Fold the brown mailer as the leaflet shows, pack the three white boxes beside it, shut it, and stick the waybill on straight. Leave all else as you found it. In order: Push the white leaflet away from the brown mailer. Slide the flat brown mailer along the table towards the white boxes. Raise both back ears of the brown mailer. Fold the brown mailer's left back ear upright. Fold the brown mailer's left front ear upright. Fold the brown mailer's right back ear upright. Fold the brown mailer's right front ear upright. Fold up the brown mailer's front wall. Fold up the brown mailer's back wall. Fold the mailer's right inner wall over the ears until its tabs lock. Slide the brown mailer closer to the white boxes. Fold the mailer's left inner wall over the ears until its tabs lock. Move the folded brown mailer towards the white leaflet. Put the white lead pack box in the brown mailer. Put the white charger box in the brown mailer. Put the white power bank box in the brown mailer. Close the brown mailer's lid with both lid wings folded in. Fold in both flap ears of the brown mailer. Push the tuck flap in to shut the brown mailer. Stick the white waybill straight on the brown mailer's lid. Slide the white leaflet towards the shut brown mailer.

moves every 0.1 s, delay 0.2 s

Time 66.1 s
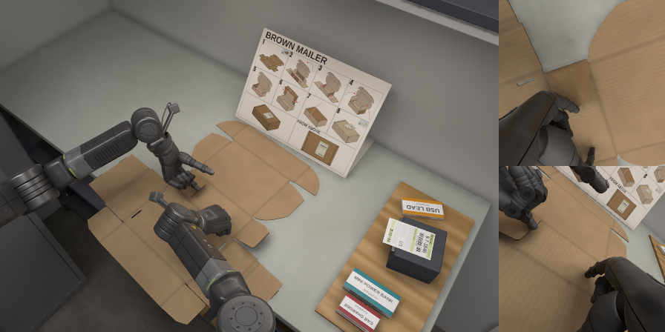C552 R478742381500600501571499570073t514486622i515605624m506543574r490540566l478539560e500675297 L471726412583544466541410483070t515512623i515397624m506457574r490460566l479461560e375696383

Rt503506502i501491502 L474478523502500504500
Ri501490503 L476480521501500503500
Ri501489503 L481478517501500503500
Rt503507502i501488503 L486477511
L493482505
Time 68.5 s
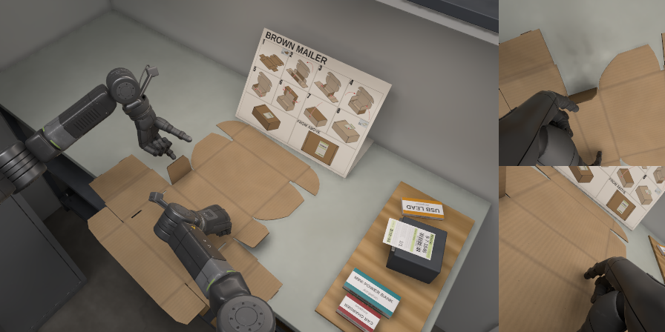C552 R478742381501600501571499570071t515487623i515603624m506543574r490540566l478539560e501675297 L456707425579551468548414480071t515512623i515395624m506457574r490460566l479461560e370684390

hold
hold
hold
hold
Ri501489502
Rt503512503
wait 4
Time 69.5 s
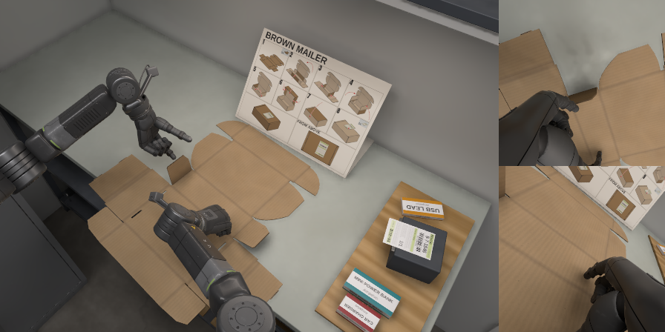C552 R478742381501600501571499570071t515487623i516603624m506543574r490540566l478539560e501675297 L456707425579551468548414480071t515512623i515395624m506457574r490460566l479461560e370684390

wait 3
Ri500489503
hold
hold
Rt504511503
Rt503510502
Rt503509502
Rt503508502
Rt503507502i501490502
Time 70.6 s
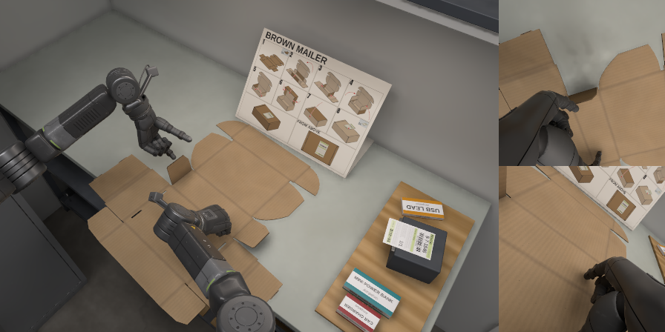C552 R478742381501600501571499571070t515488623i515602625m506543574r490540566l478539560e501675297 L456707425579551468548414480071t515512623i515395624m506457574r490460566l479461560e370684390

Rt503506501
hold
Rt503506501 L500499499
Rt503505501
Rt503504501
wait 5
Rt502504501
hold
hold
Ri502490502
hold
hold
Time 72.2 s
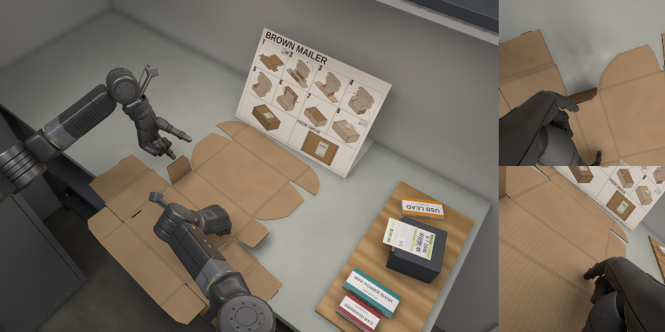C552 R478742381501600501571499570070t515488623i515601625m506543574r490540566l478539560e501675297 L456707425579551468548414480071t515512623i515395624m506457574r490460566l479461560e370684390

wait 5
Ri501490502
Rt501504500
hold
hold
Rt503505501
Rt502505501
hold
Rt501505501
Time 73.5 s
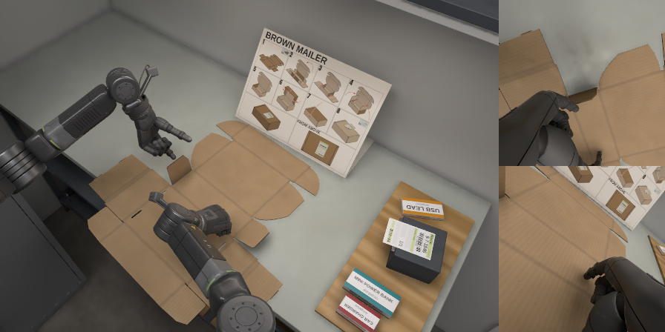C552 R478742381501600501571499570070t515488622i516602625m506543574r490540566l478539560e501675297 L456707425579551468548414480071t515512623i515395624m506457574r490460566l479461560e370684390

hold
hold
hold
Ri500490502
hold
hold
Rt502505501
hold
Ri501490503
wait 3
Ri502490502
Rt503504501i502491502
hold
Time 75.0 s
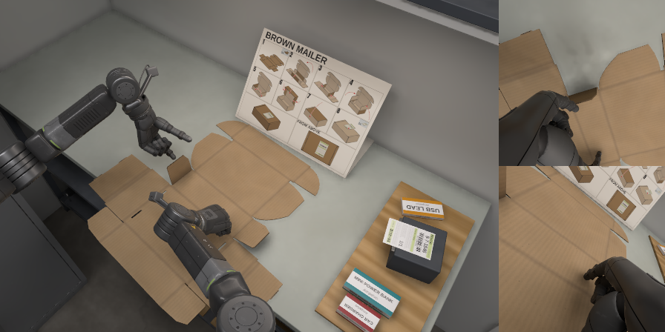C552 R478742381501600501571499570069t515489622i515601625m506543574r490540566l478539560e501675297 L456707425579551468547414480071t515512623i515395624m506457574r490460566l479461560e370684390

L497498500500502500500
L483494502499509498500
L466490504497517496500
Ri501491502 L446488505496525494500
R499508497499500500500 L436489500495528493500e458491507
L432496486496523495500e440494503
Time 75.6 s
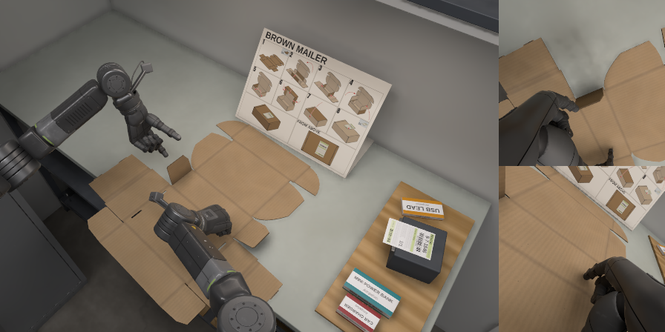C552 R478742381501600501571499570069t516489622i516601625m506543574r490540566l478539560e501675297 L447705425575548455541412476071t515512623i515395624m506457574r490460566l479461560e366683391

L435505471498514497500e426499495
Ri501491502 L438515458499507499500e420506485
L441522453e420505477
L445531453
L451538458
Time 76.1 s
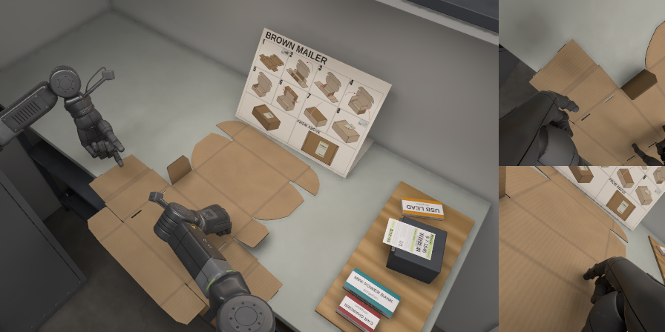C552 R478742381501600501571499571069t516489622i515601625m506543574r490540566l478539560e501675297 L415707414563541434528409470071t515512623i515395624m506457574r490460566l479461560e337682390

L461544465
L472546473e465495478
L486542484
Rt503503500 L496537492
Ri500490502 L503532495
